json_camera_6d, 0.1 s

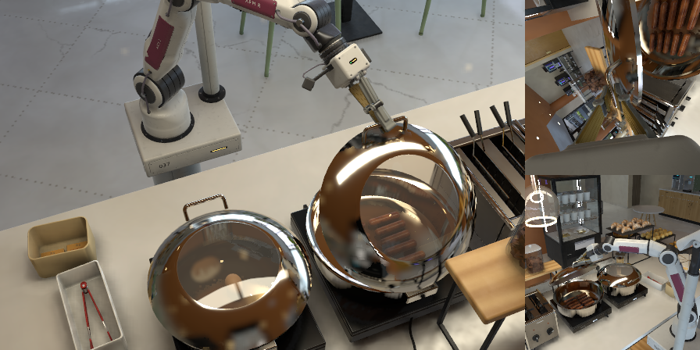R 264 -111 1308, 58 81 6, -19 6 98, 9. Camera 1390, -2 -65 -76
{"arm": {"position": [0.264, -0.111, 1.308], "rotation": [-0.788, 0.585, -0.193, -0.192, 0.064, 0.979], "gripper": 0.009}}

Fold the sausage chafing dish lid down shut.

{"arm": {"position": [0.247, -0.111, 1.376], "rotation": [-0.800, 0.575, -0.174, -0.234, -0.031, 0.972], "gripper": 0.000}}
